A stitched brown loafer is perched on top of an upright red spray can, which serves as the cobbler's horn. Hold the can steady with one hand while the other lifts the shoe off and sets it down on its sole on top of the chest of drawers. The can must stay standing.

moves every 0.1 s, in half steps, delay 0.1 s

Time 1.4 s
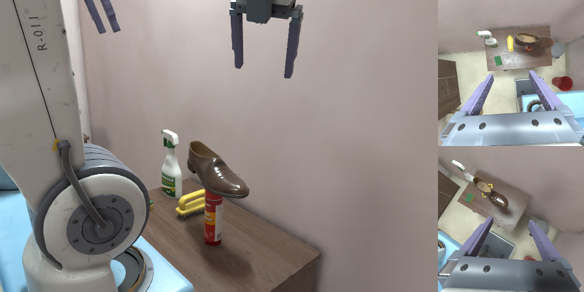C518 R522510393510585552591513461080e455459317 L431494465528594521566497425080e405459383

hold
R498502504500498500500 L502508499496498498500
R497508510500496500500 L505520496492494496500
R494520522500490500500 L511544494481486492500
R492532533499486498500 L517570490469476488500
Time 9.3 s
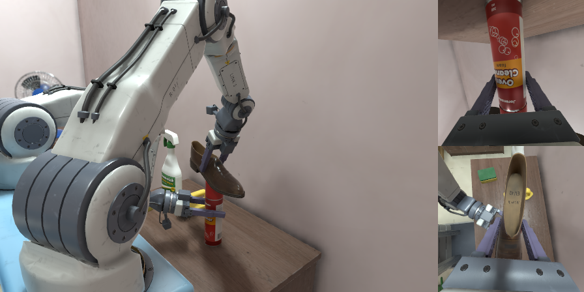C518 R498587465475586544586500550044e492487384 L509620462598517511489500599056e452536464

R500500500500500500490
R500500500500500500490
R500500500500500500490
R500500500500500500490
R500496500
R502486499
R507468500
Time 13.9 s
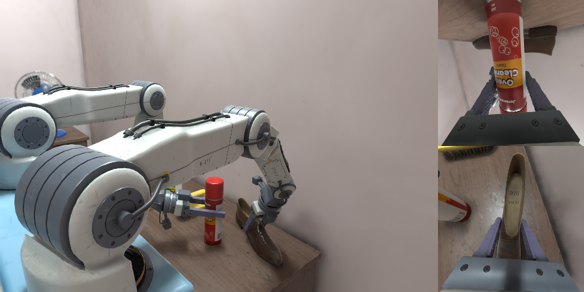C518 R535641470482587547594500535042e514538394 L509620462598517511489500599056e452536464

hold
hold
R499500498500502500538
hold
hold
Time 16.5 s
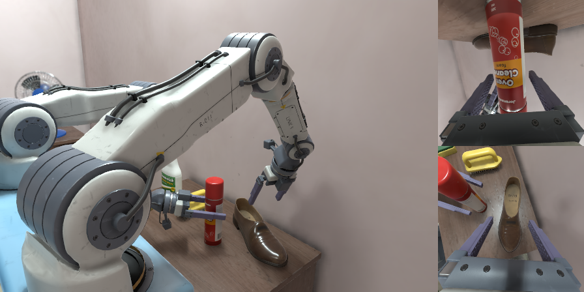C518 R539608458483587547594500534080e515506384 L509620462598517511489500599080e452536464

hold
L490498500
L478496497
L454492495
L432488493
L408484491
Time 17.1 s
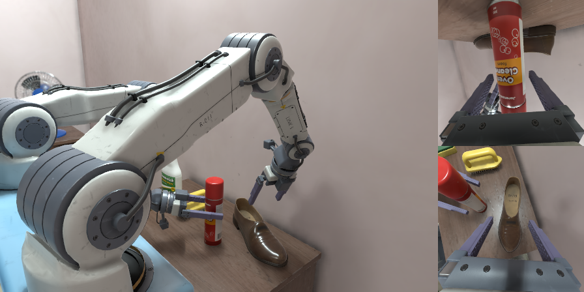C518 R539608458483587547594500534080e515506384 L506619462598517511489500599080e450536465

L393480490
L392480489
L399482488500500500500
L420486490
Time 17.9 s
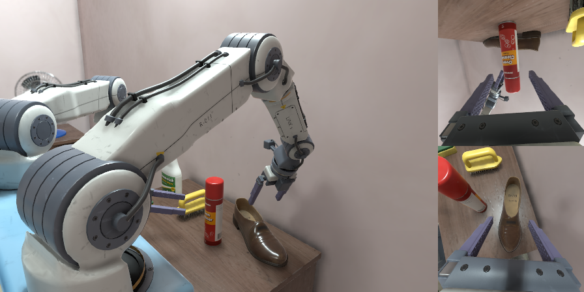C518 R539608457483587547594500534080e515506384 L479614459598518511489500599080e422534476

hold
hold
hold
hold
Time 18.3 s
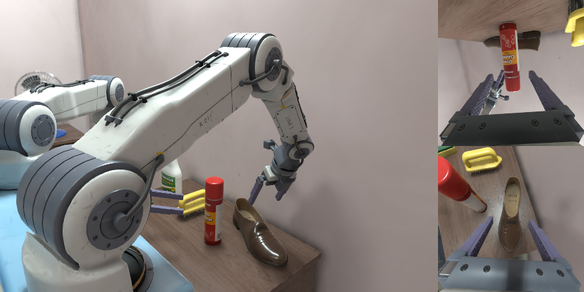C518 R539608458483587547594500534080e515506384 L479614459598518511489500599080e421534477

hold
hold
hold
L500500500
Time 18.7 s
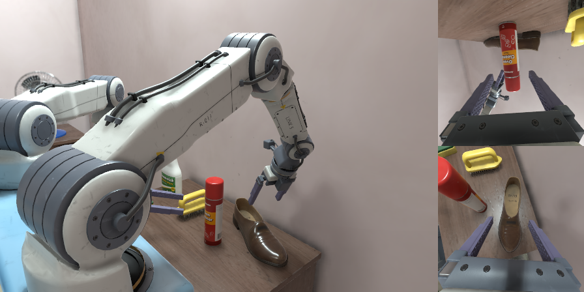C518 R539608458483587547594500534080e515506384 L479614459598517511489500599080e421534477

done
